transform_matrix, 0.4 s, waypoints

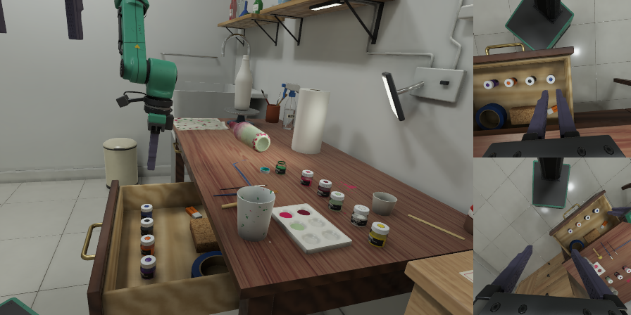R 386 56 461, 0 0 -100, 0 100 0, 80. L 265 365 163, -9 -9 -99, -71 71 0, 15. Camera 778 -171 445, -42 85 -33, 88 47 7
right matrix: -1.000 0.001 -0.001 0.386 0.001 1.000 0.000 0.056 0.001 0.000 -1.000 0.461; gripper: 0.080
left matrix: -0.704 -0.705 -0.086 0.265 -0.700 0.709 -0.086 0.365 0.121 0.000 -0.993 0.163; gripper: 0.015

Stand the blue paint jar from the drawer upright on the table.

right matrix: -1.000 0.001 0.000 0.386 0.001 1.000 0.001 0.057 0.000 0.001 -1.000 0.461
left matrix: -0.703 -0.706 -0.087 0.258 -0.700 0.708 -0.088 0.353 0.123 -0.001 -0.992 0.104; gripper: 0.056
